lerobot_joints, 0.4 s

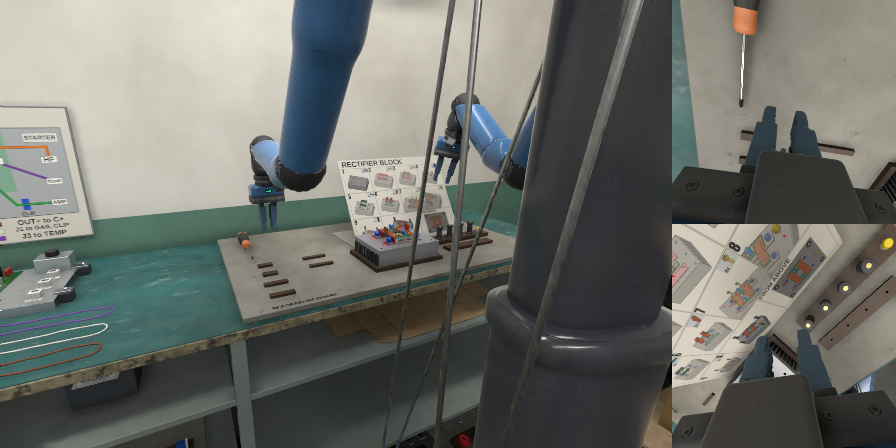R joints 2 24 100 7 -108 26, 605 -205 229, 27 10 -96, -39 -90 -21, 28. L joints 15 28 72 0 -100 0, 582 351 106, 0 0 -100, 26 -96 0, 18. Torso joints 832. Base. Camera -381 306 386, 95 -16 -28, -17 -99 -1
{"right_j1.pos": 1.5, "right_j2.pos": 23.8, "right_j3.pos": 99.7, "right_j4.pos": 6.6, "right_j5.pos": -107.8, "right_j6.pos": 26.3, "right_grip.pos": 30, "left_j1.pos": 14.9, "left_j2.pos": 27.5, "left_j3.pos": 72.4, "left_j4.pos": -0.3, "left_j5.pos": -99.9, "left_j6.pos": 0.3, "left_grip.pos": 19, "t1.pos": 832.2, "forward.pos": 0.0, "left.pos": 0.0, "turn_left.pos": 0.0}

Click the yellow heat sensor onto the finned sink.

{"right_j1.pos": 10.1, "right_j2.pos": 27.4, "right_j3.pos": 81.1, "right_j4.pos": 4.5, "right_j5.pos": -100.1, "right_j6.pos": 25.0, "right_grip.pos": 30, "left_j1.pos": 15.0, "left_j2.pos": 27.7, "left_j3.pos": 72.0, "left_j4.pos": -0.2, "left_j5.pos": -99.9, "left_j6.pos": 0.2, "left_grip.pos": 19, "t1.pos": 832.2, "forward.pos": 0.1, "left.pos": 0.1, "turn_left.pos": 0.0}
